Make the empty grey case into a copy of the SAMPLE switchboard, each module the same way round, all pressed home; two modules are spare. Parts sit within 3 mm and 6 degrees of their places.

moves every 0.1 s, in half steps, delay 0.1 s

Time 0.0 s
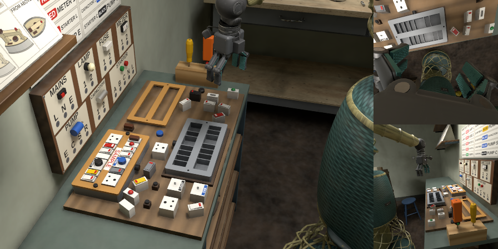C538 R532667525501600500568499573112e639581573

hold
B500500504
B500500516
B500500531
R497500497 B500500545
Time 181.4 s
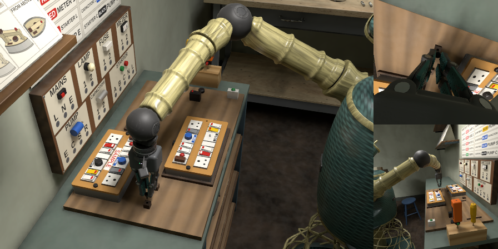C538 R473716458500600500404500527012e539635556

R532444563e536468563
R542460585e546470583
R552478598e551478596
R555490608e556486603
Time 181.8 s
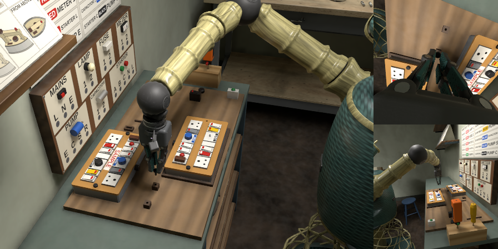C538 R480707472499600500404499526012e546630568

R557498611e560492604
R557502611e564498602
R559502612e568502601
R559500612e573504599
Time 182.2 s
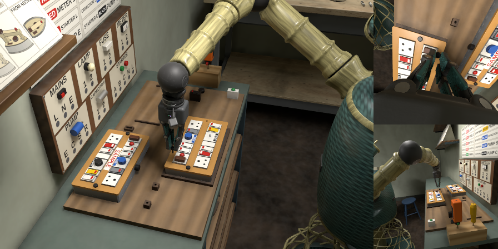C538 R492707495499600500404499526012e559627590

R557500613e578508595
R557500611e581512591
R557502611e584516588
R557502611e589520584
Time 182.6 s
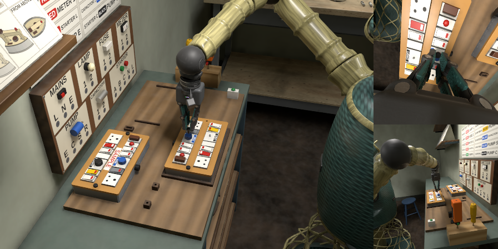C538 R506707523499600500404499526012e580630616

R555506608e589526578
R550512599e581528568
R539522577501498497500e562528552
R528532553e542528538
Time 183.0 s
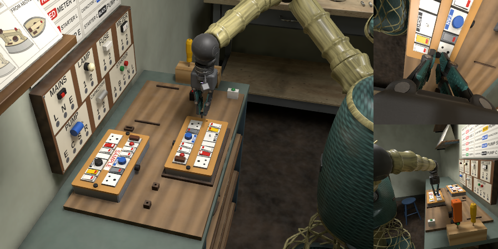C538 R515709542499600499404500526012e595635628

R515532529
R505524513
R501514504
hold
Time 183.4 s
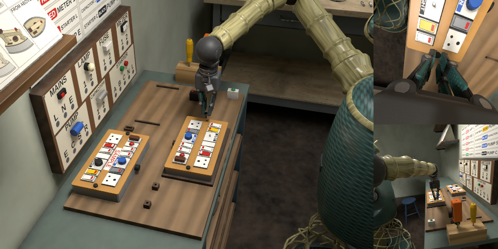C538 R518715547500600500403500526012e600639634

hold
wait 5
R502502499
R504506500
R505508502
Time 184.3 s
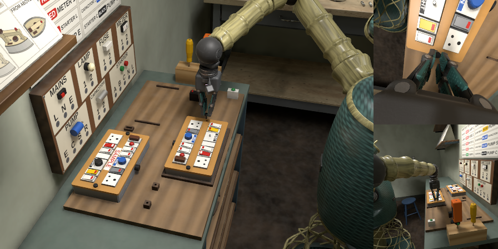C538 R519715548500600500403500526012e601639634

R503510501
R502510499
R501510497
R499510498
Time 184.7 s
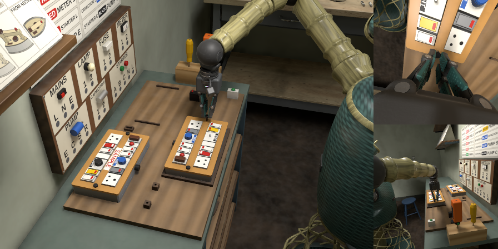C538 R519718548500600500403500526012e601640634

R500512500
R500512500
R500512500
R499510498
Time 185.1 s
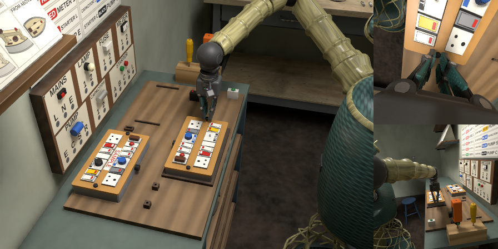C538 R519720548500600500403500526012e600641634

R499508498
hold
R500500500
hold
hold
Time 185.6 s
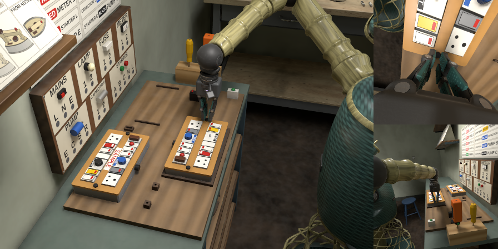C538 R519721548500600500403500526012e600641634

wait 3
R500504500
R500510500
R500512500
R500516500
R500518500
hold
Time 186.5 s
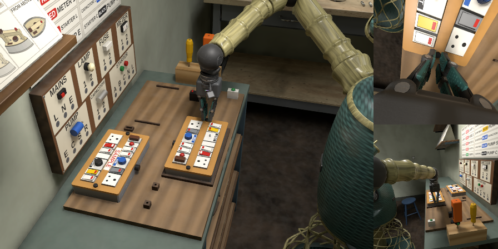C538 R519721548500600499403500526012e600641635

hold
R500508500502500499510
R500500500
hold
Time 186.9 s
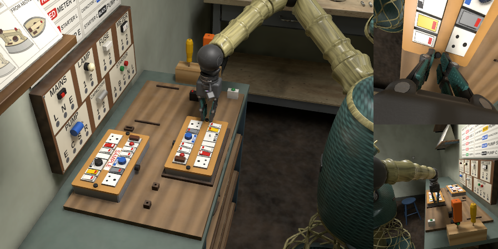C538 R519722548500600499403500526022e600641635

R501494497
hold
hold
R500500500
hold
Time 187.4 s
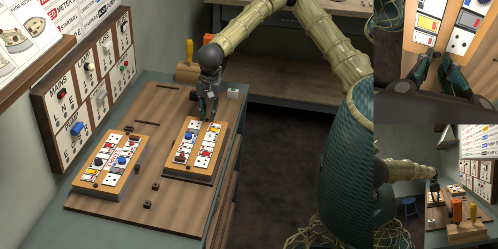C538 R519721548500600500403500526023e600641634

hold
R500492500
R500482500500500500514
R500470500500502500500
R500466504500506500500
R499472520500516500500e517498506
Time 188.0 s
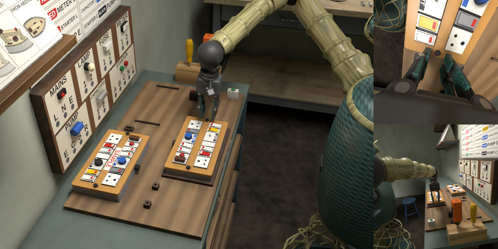C538 R519718548500600500404500526037e601639634

R497486537500528500500
R496496559500544500500
R495498577500558500500
R494498588500566500500e547512523
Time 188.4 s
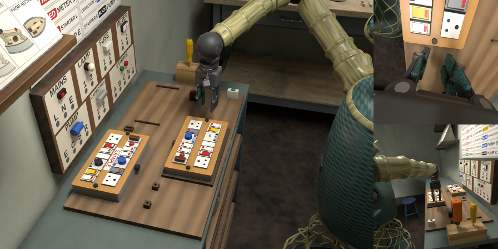C538 R519714556500600500411500546037e607639636

R494500592502570499500e545516524
R493500595502570499500e544514520
R493500595502572499500e543512518
R494500594500572500500e540512517
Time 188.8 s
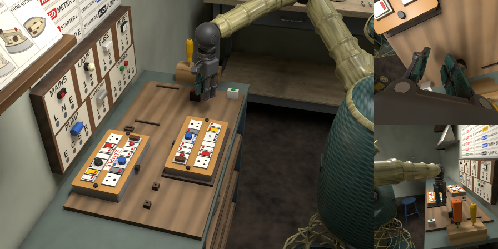C538 R517714576500600500444500583037e617642641

R494500592500570500500e535510515
R494506592502570499500e530510512
R493514584502564499500e523514511
R495526566502552499500
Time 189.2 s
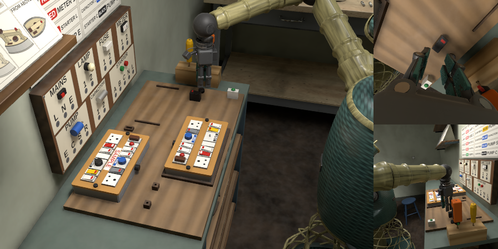C538 R516714596500600499495501600037e625645645

R497536550502538499500
R498532529502522499500
R498524511500510500500
R499512503
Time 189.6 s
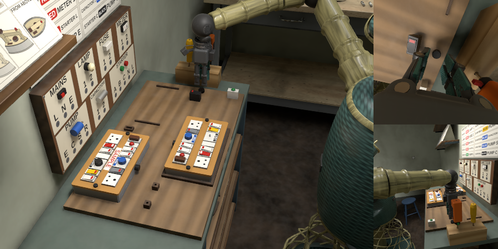C538 R515721607500600499524500597037e628647646

R500506500
R501502497503500501500
R501500497
R499498498500500500500
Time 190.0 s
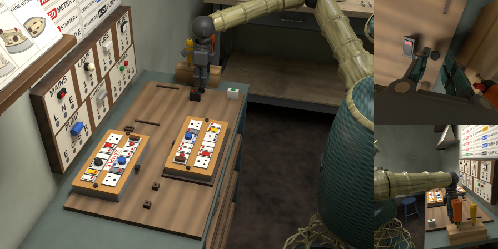C538 R515723608500600500526500597037e628648647

hold
hold
hold
hold
R501510497
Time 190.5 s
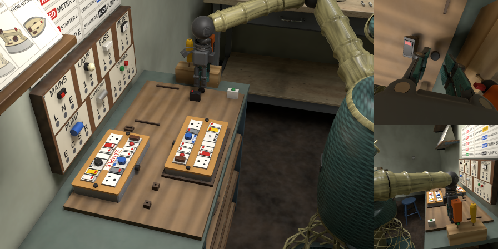C538 R515723608500600500526500597037e628648647

R501522497
R501530497
R501530497e495514504
R501524497
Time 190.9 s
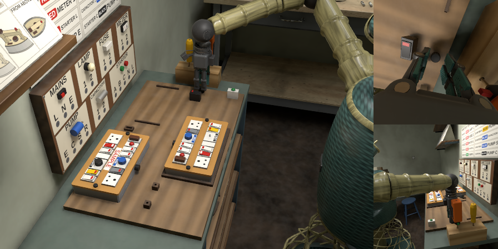C538 R515727608500600500526500597037e627649647

R499516498
R499508498
R499504498
R500500500
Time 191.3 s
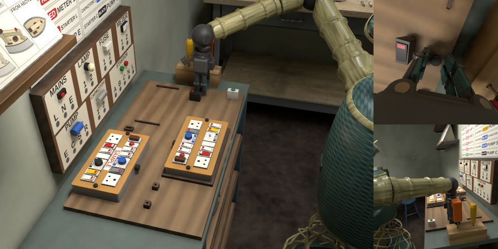C538 R515731607500600500526500597037e626650647

hold
R500498500500500500473
hold
hold
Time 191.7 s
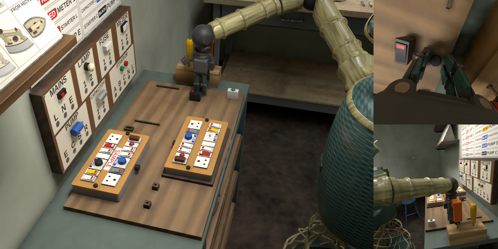C538 R515731608500600500526500597034e626651647

hold
hold
hold
R501490497
R500478496
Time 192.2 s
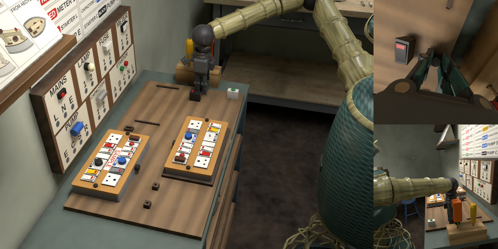C538 R515730608500600500526500597021e626650647

R501460485
R501444468
R502436442e491470486
R505436417e480466482
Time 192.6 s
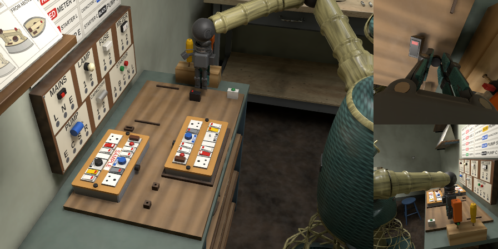C538 R515721603500600500526500596021e627647646

R505450393e469460475
R505466383e461456470
R507484376e453458466
R506494374e447460462
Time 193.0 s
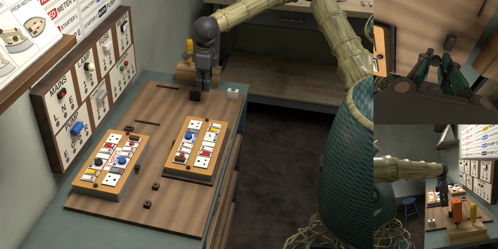C538 R516712580500600501526499597021e621638641

R506498374e442462458
R506500374e438462455
R508500373e436460449
R506500374e434462443
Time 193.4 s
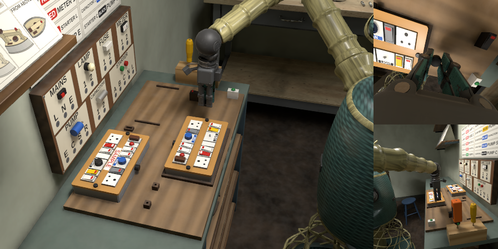C538 R518712553500600501526499596021e608629631

R506502378e435466441
R506504385e437468440
R506512406e447478449
R505518432e458490462
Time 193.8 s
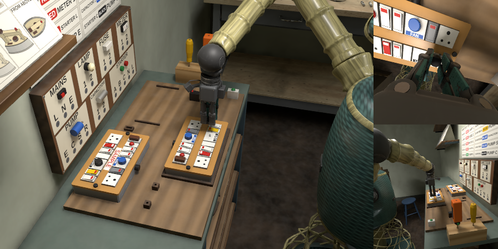C538 R519712528500600501526499597021e594621618

R502520459
R501518480
R500512494
R499506498
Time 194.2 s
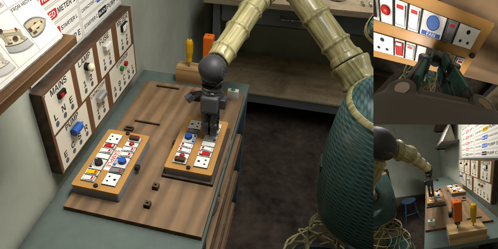C538 R520717521500600500526500597021e587619612

hold
hold
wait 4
R502502499
R502504499
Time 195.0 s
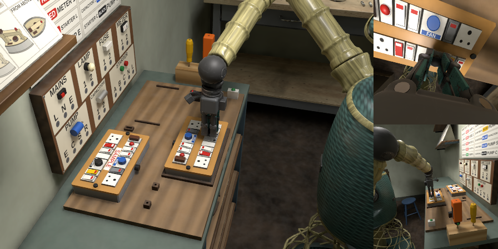C538 R520717521500600500526500597021e587619612

R500504500
R500504500
R500506500
R500506500
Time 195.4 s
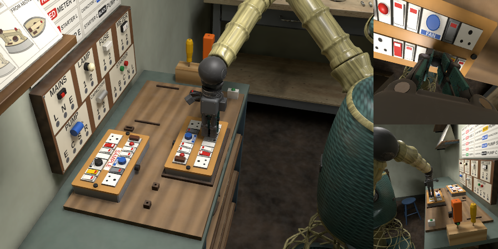C538 R520718521500600500526500597021e587620612

R499504498
R499504498
hold
hold
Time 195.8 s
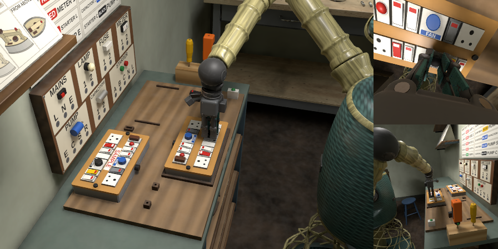C538 R520719521500600500526500597021e586620612

hold
R500506500
R499512498
R499512498
R499516498
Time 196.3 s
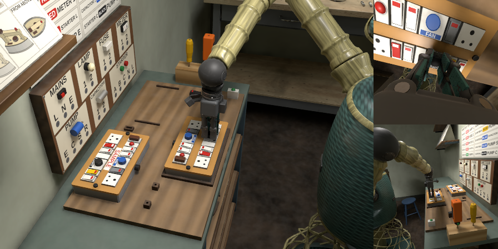C538 R520720521500600500526500597021e586620612

R500518500
R500518500
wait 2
R502510499499500498512e496510506
R502500499e498508505
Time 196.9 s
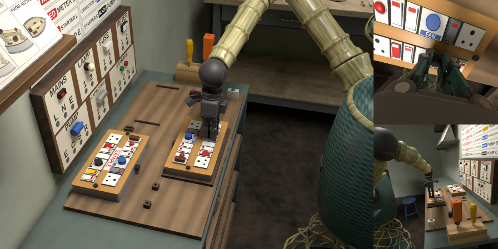C538 R520720521499600500526500597021e586620612

hold
R499496498
hold
hold
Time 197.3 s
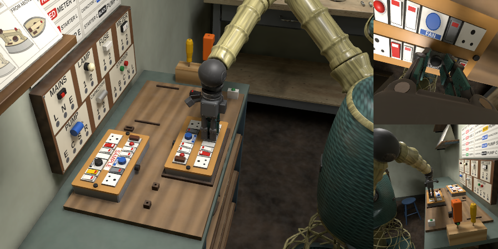C538 R520720520500600500526500597033e586621612

hold
hold
R500492500
R500482500
R499474498
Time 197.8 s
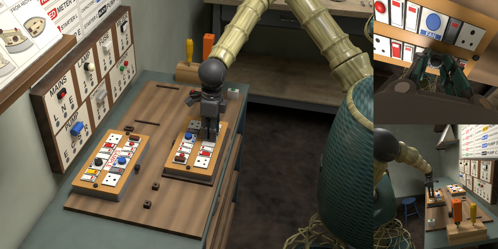C538 R520719521500600500526500597033e586620612

R499474498500504500467
R497482497500516500500
R493490494500530500500e500486489
R490496491500544500500e497482480
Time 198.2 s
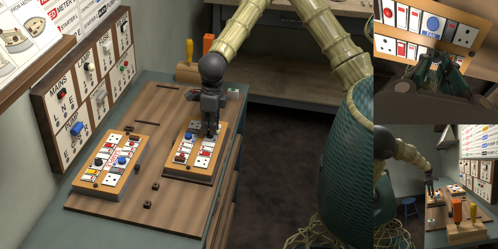C538 R520714520500600500531500595007e588618611

R486498490500558500500e496474472
R485500489500566500500e496468465
R484500487500568500500e496466461
R485500489500570500500e497464458
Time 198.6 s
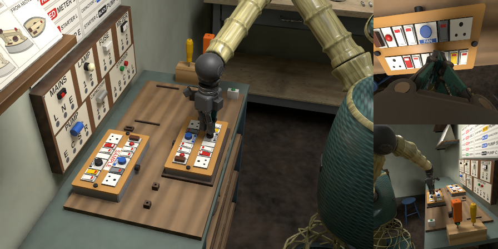C538 R517714518500600500571500571000e587611604

R484498487500572500500e498464456
R484498487500572500500e498464454
R484500487500572500500e499466451
R485500489500568500500e500466453
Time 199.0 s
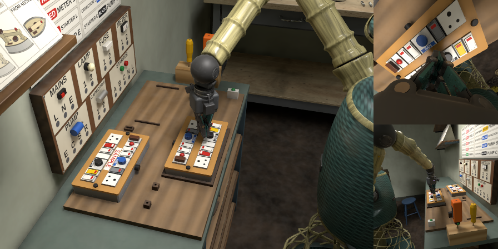C538 R513714515500600500597500524000e586603594

R486500490500564500500e500468455
R488502492500552500500e499474462
R493506492500538500500e497482469
R494516496500522500500e493494481
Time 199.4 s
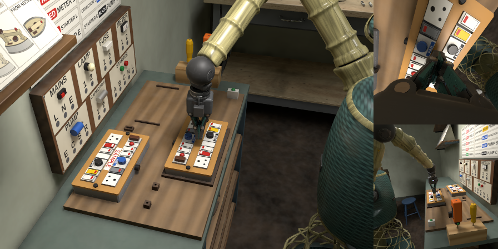C538 R511714513500600500599500485000e586598587

R497526497500510500500e488502490
R499526498
R500520500
R502512499
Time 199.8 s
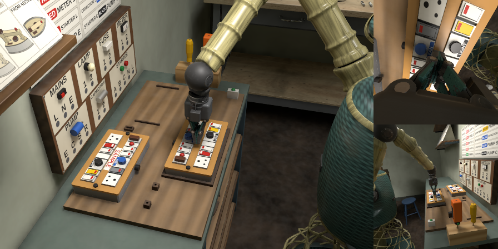C538 R510719513500600500597500474000e583598583

R502506499
R500502500
hold
hold
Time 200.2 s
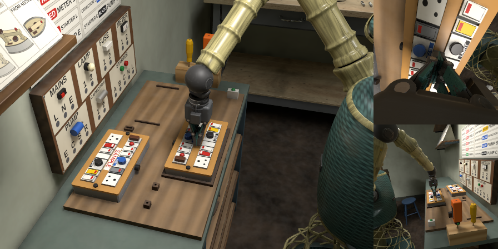C538 R510721513500600500597500474000e583598583

hold
R500504500
R500510500
R501512497
R501510497
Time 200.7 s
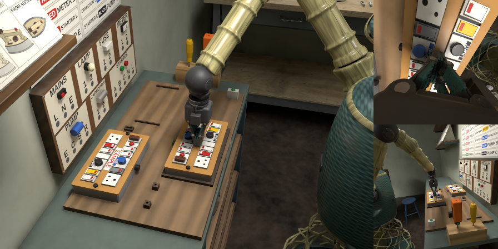C538 R510722513500600500597500474000e582599583

R500510500
R500512500
R500518500e493508505
R501522502498502501500e491510505
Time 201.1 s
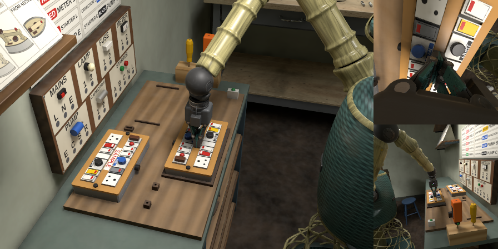C538 R510723513500600501597500475000e581598582

R501526502e490510502
Re489508500
R498502501500500500500
hold
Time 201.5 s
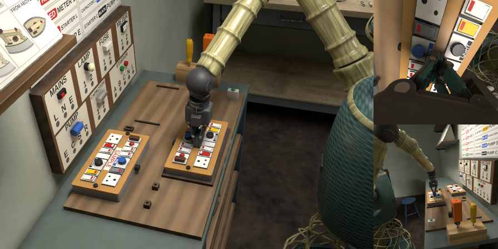C538 R510723513500600500597500474000e581599582

R500502500
hold
hold
hold
R502494499
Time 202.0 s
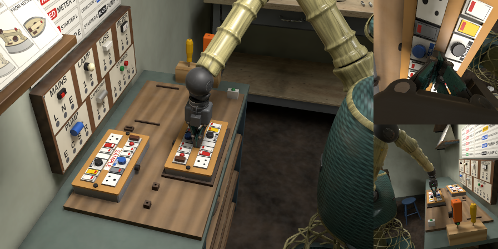C538 R510723513499600501597501475000e582598582

R502482499497502499540
R500462496497502499540e516494509
R496448489500500500540e518488502
R490438467500500500540e511484485
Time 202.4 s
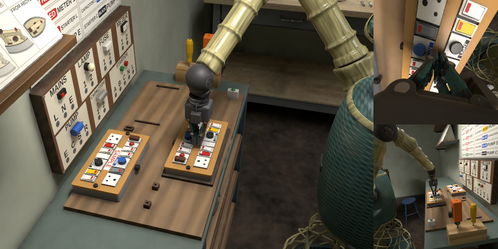C538 R510719512500600500596500474014e584597583

R485432448502500499540e501482470
R483430432502500499540e495480457
R482432430500500500540e493480453
R486434445500500500521e500484466
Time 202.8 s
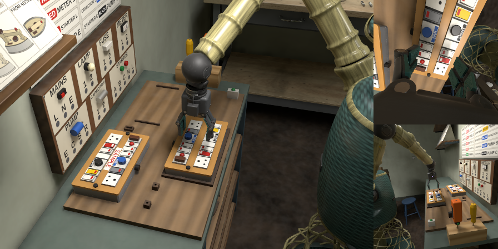C538 R507704503500600500597500474091e585593577

R489438466
R496452482
R497466493
R499482498
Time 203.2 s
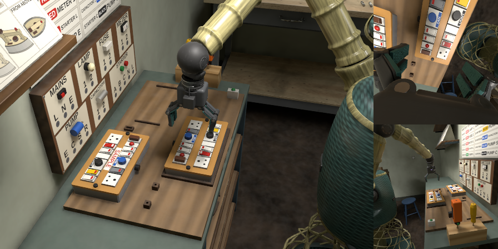C538 R505691494500600501596500474112e586590571

hold
R500498500
hold
hold
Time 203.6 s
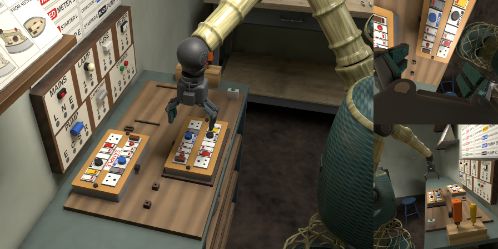C538 R505689494500600500597500474112e587589571

hold
hold
hold
hold
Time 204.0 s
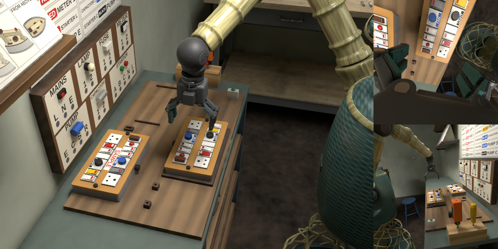C538 R505689494500600500597500474112e587589571

hold
hold
hold
hold
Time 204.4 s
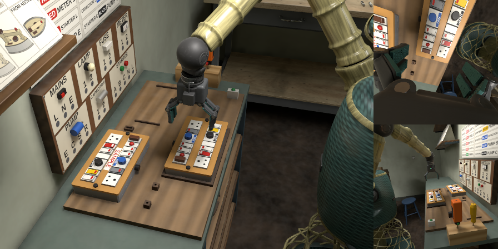C538 R505689494500600500597500474112e587589571

done
